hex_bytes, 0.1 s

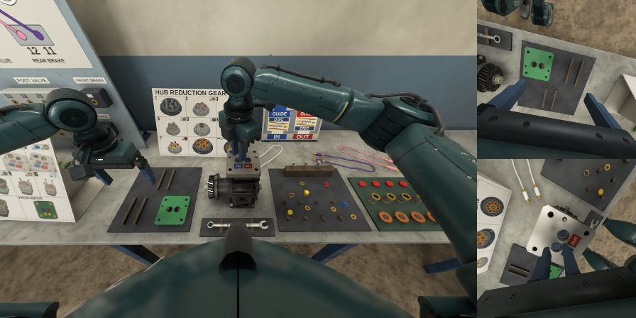R 1 321 333, 0 100 0, 65 0 -76, 22. L -297 351 261, 0 100 0, -100 0 0, 110. Base. Head 0 46. Camera 1325, 0 72 70, 100 0 0

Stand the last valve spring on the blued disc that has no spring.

8BD89F7D2802800890C9C800800800800800800005800800800800800
